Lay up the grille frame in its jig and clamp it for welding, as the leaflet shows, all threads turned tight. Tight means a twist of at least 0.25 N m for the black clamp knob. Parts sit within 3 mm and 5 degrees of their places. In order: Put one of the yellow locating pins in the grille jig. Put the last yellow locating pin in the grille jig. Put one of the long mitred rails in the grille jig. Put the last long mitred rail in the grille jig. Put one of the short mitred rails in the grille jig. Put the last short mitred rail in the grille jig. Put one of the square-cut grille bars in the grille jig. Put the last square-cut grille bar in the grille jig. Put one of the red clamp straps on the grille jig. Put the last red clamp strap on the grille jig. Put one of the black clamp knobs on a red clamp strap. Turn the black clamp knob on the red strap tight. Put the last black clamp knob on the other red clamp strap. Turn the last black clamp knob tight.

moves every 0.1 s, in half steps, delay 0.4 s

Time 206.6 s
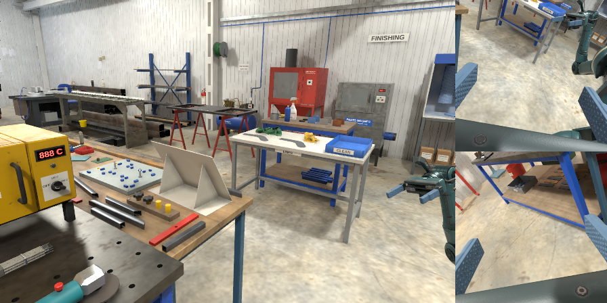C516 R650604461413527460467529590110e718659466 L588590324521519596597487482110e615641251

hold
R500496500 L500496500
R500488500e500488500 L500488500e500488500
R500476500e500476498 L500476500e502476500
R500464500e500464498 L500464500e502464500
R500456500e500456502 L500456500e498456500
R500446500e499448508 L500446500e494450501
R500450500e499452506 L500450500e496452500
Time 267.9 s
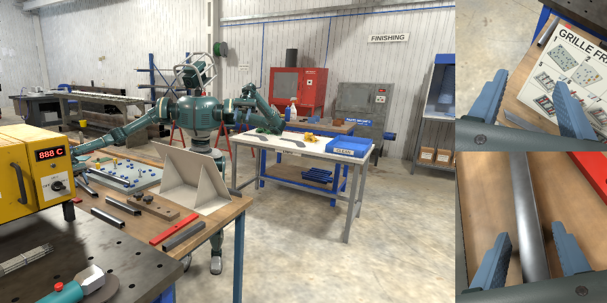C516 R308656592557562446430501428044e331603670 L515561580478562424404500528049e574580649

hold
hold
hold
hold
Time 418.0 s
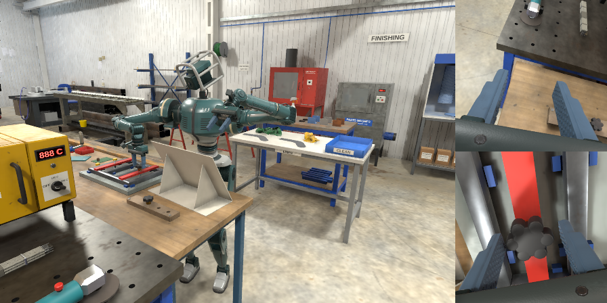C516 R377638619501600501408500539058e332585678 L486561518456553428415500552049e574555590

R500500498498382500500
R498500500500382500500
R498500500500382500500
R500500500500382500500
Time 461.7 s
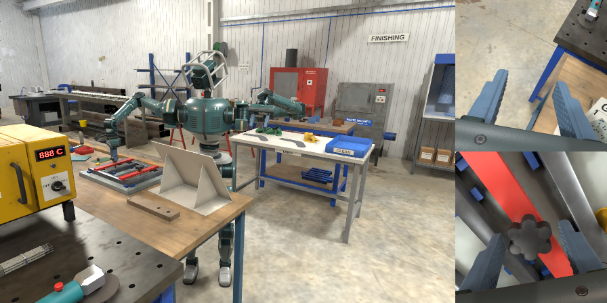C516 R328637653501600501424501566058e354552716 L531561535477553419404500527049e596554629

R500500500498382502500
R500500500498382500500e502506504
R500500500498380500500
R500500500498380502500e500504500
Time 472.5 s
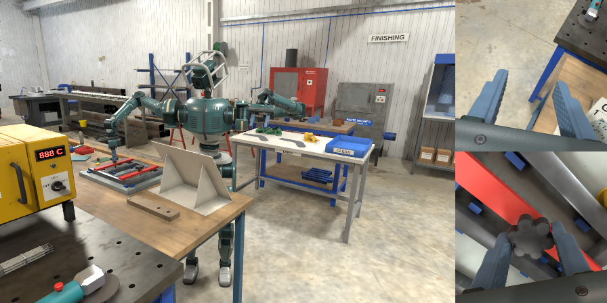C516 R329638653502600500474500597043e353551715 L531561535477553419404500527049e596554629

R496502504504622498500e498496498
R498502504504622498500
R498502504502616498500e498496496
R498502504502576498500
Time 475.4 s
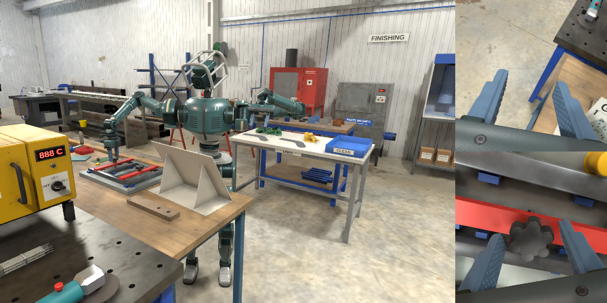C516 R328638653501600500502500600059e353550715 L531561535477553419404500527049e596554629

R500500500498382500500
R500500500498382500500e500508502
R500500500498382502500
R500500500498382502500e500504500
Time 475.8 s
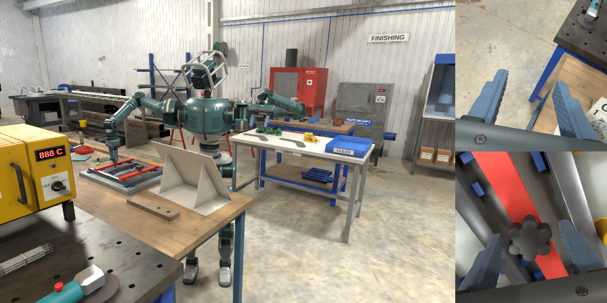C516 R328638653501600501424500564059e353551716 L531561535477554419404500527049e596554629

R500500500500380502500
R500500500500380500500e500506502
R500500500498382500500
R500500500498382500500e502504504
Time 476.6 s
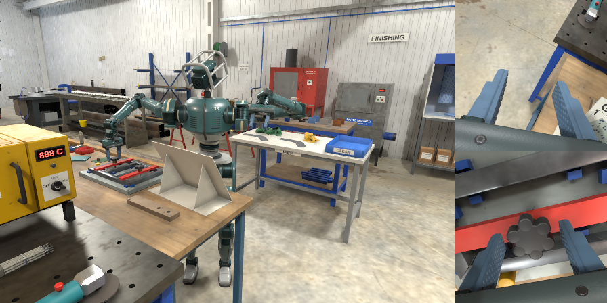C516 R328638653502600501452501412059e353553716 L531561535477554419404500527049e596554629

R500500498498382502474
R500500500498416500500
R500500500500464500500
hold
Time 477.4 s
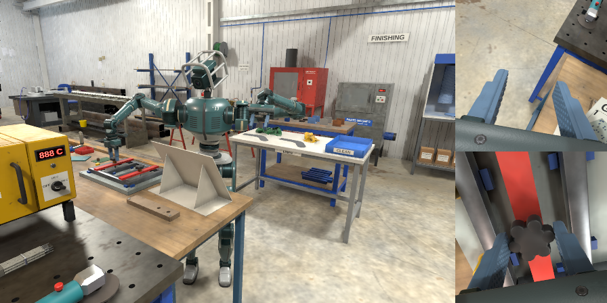C516 R328638653502600500584499445046e353553716 L531561535477553419404500527049e596554629

R498500502502620500500e498496496
R498500504504620498500
R498500504504620498500e498500498
R498500504504622500500
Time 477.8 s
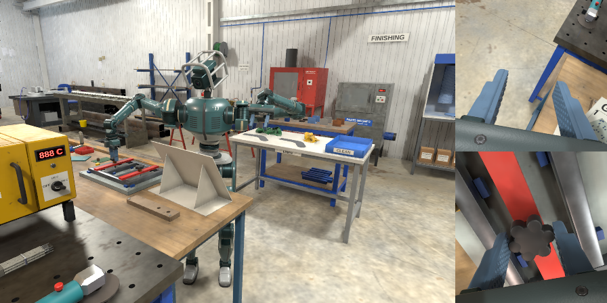C516 R328638653502600500565499424046e353554717 L531561535477554419404500527049e596554629

R498500504504622500500e498496496
R498500504504620498500
R498500504504620496500e498498498
R498500504506620497500
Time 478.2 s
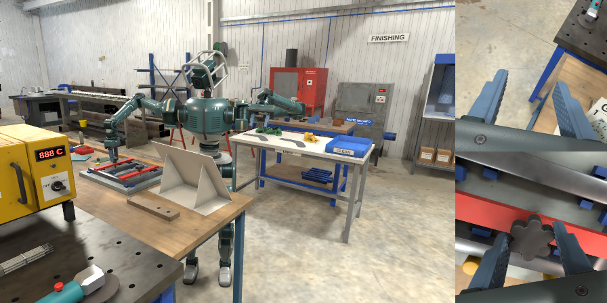C516 R328638653502600500483500401046e354553717 L531561535477553419404500527049e596554629

R498500504506622497500e495498493
R498500504504622496500
R498500504502620496500e497496494
R498500502502620496500e496500496
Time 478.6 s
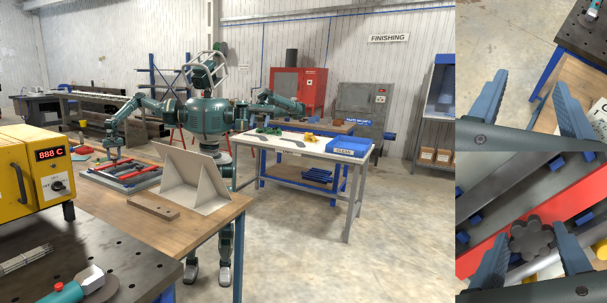C516 R328638652501600499413500451046e354552717 L531561535477554419404500527049e596554629

R498500502502622496500
R498500502500622496500e500498500
R498500504500620498500
R498500504500620498500e502498502
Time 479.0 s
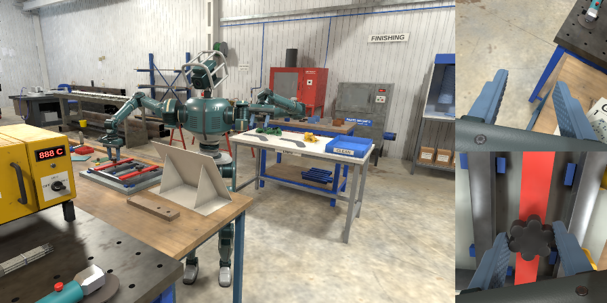C516 R328638653500600500407500537046e353551716 L531561535477553419404500527049e596554629

R498500502500622498500
R498500502500622498500e502496502
R498500502502620498500
R498500504502620498500e500496498
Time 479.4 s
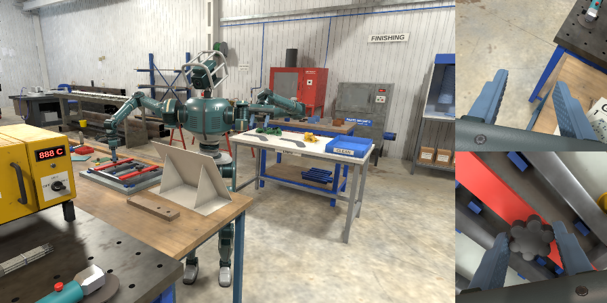C516 R328638653501600501470499595046e353551715 L531561535477554419404500527049e596554629

R498500504502622498500
R498500504504622498500e498494496
R498500502504620498500
R498500502504586498500e496498496
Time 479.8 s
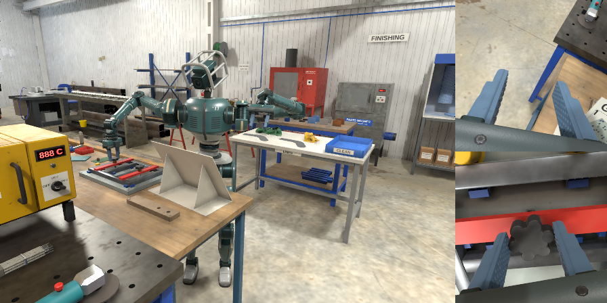C516 R328638653501600500554499584046e353550715 L531561535477553419404500527049e596554629

R498500502502538496500
hold
hold
R500500500500500500500
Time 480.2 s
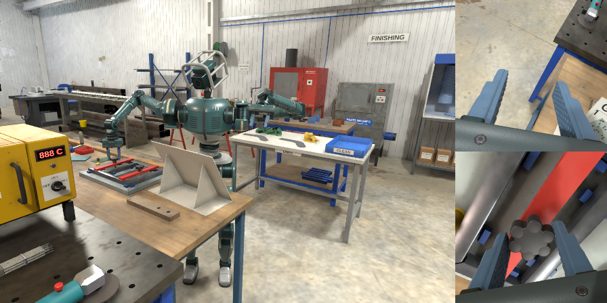C516 R328638653500600500599500511046e353548714 L531561535477553419404500527049e596554629

hold
hold
hold
R500500500500500500512
hold
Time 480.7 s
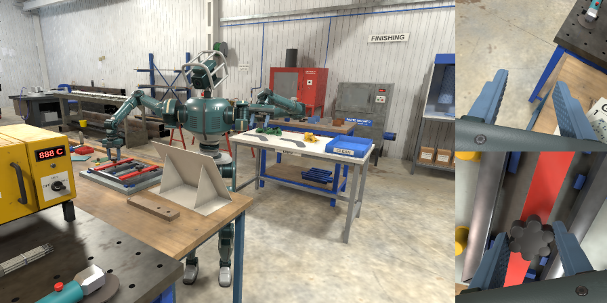C516 R328638653500600500600500494046e353548714 L531561535477553419404500527049e596554629

R500500500
hold
R500500500500492498500
R500500502500454498500
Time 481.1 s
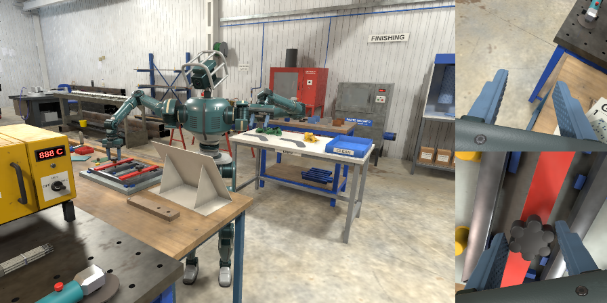C516 R328638653500600500600500494056e353548714 L531561535477553419404500527049e596554629

R498500502500414500500e500506502
R498500502500394500500
R500500500498388500500e500506502
R500500500498388500500
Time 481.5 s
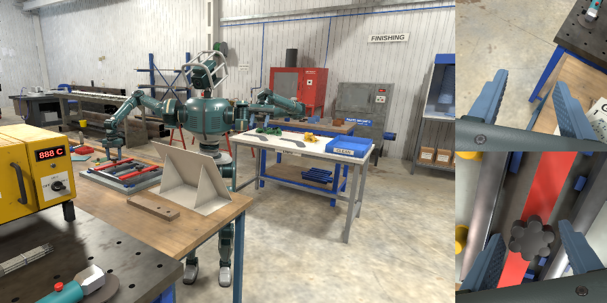C516 R328638653501600500600499501058e353548714 L531561535477553419404500527049e596554629

R500500500498388502500e502506504
R500500500498388502500
R500500500498388500500e502506504
R500500500500388500500
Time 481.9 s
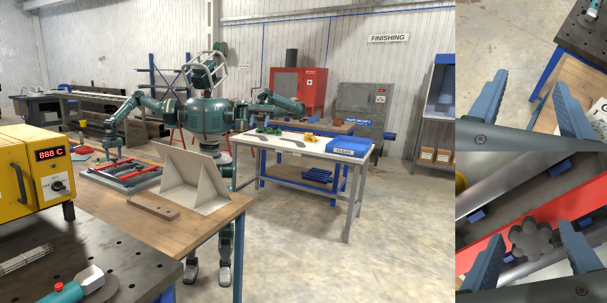C516 R328638653502600501570498571058e353549714 L531561535477553419404500527049e596554629

R500500500500388502500e500506502
R500500500498388502500
R500500500498390500500e502506504
R500500502498390500500
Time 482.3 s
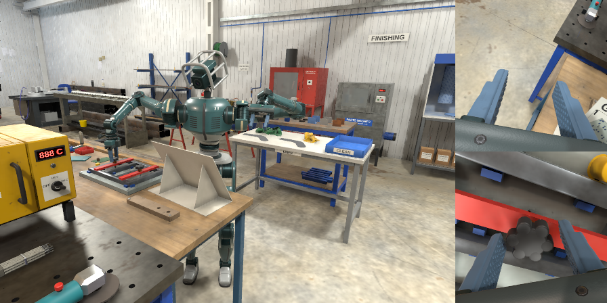C516 R328638653502600500494500600058e353550715 L531561535477554419404500527049e596554629

R500500500498388500500e502506504
R500500500498388502500
R500500500498388502500e500504500
R500500500500388502500
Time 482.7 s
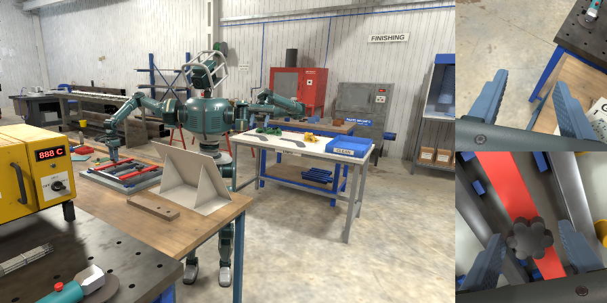C516 R328638653502600501422501563058e353551715 L531561535477554419404500527049e596554629

R500500500500388500500e500504502
R500500500498388500500
R500500500498396500475e502506504
R500500500500434500500
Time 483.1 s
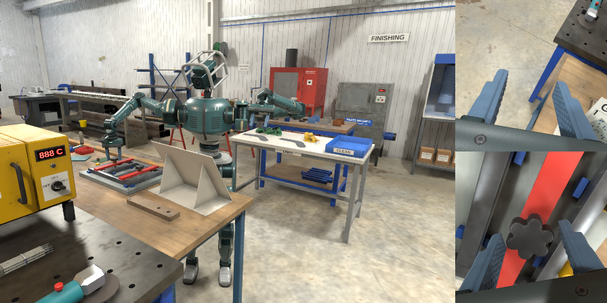C516 R328638653501600500401501485058e353552716 L531561535477553419404500527049e596554629

R500500500500476500500
R500500500
R500500500500508500500
R500500500500544500500
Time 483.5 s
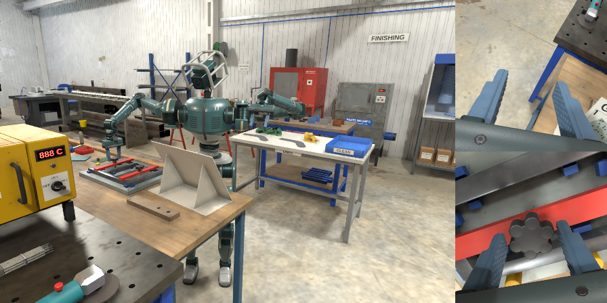C516 R328638653501600501440501420049e353553716 L531561535477553419404500527049e596554629

R500500500502582500500e500498500
R500500500502600498500
R500500500502604498500e498498498
R500500500502606498500
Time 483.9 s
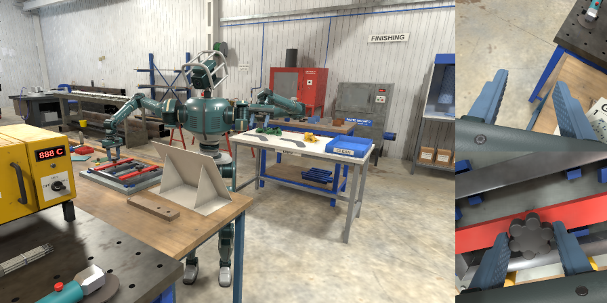C516 R328638653501600501439501421046e353553716 L531561535477553419404500527049e596554629

R498500500502606498500e498498498
R498500500502604496500
R498500500502600496500e496500496
R496500500500576496500
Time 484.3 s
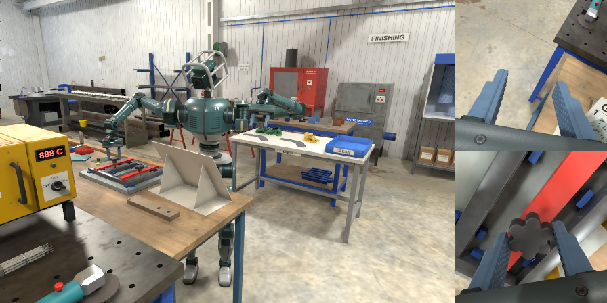C516 R328638653501600500402501483046e354552716 L531561535477553419404500527049e596554629

R496500500500550498500
R496500500500538498500
R496500500500534498500
R496500500498534498500
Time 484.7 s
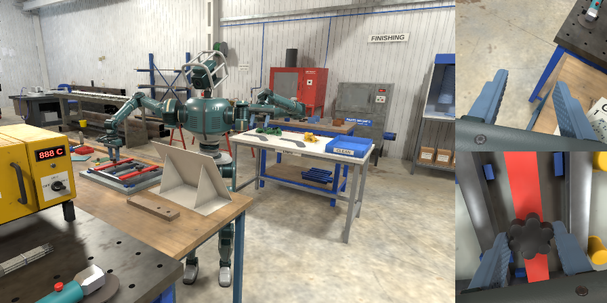C516 R329638653501600501416500554046e353551716 L531561535477553419404500527049e596554629

R494500499498540500500e502506504
R494500499500564500500
R494500501500590500500
R494500501500602500500e500498498
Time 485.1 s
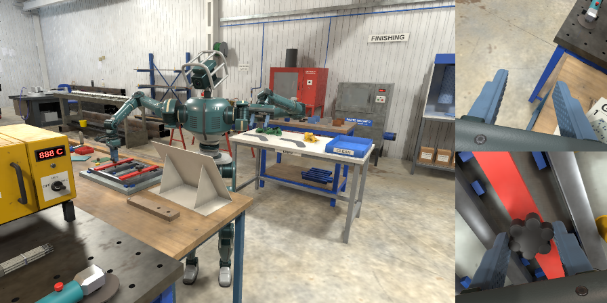C516 R329638653501600501434500575046e353551715 L531561535477553419404500527049e596554629

R494500501500604500500
R494500501500606500500e502500502
R494500503502600500500
R494500503502574500500
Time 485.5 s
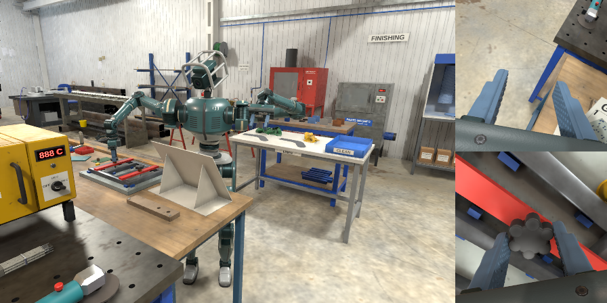C516 R329638653501600501482499598046e353550715 L531561535477553419404500527049e596554629

R494500503502546500500
R495500506502530500500
R495500506502528500500e500504500
R495500506502528500500
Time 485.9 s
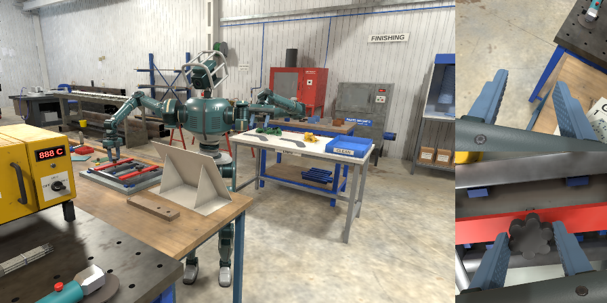C516 R329638652502600500552499585046e353550715 L531561535477553419404500527049e596554629

R495500506504528500500
R495500506504522500500
R495500506502514498500
R495500506502512498500
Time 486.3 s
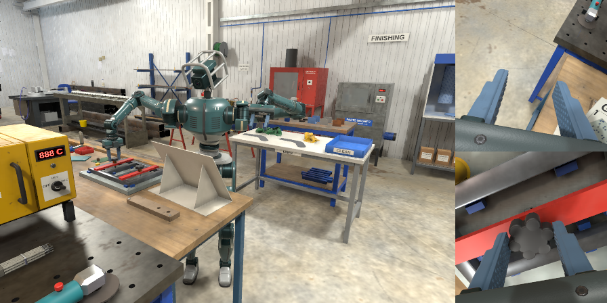C516 R329638652501600500571499571046e353550715 L531561535477554419404500527049e596554629

R495500506504512500500
R495500506504510500500
R495500506504510500500
R495500506502512498500
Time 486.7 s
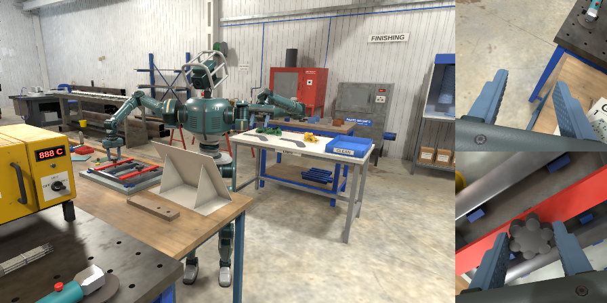C516 R329638652502600499579499561046e353550715 L531561535477553419404500527049e596554629

R500500500500496500500
hold
hold
hold
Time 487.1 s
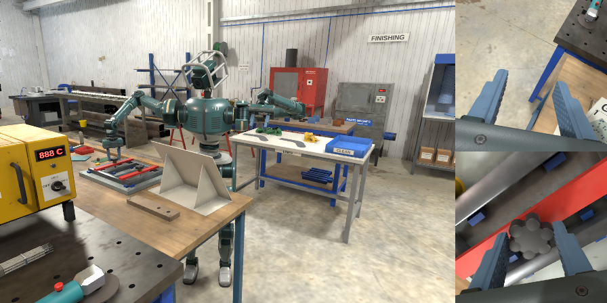C516 R329638652501600500583499555046e353549715 L531561535477553419404500527049e596554629

hold
R500500500500502500500
R500500500500506500500
R500500500500510500500
R500500500500512500500
R500500500500510500500
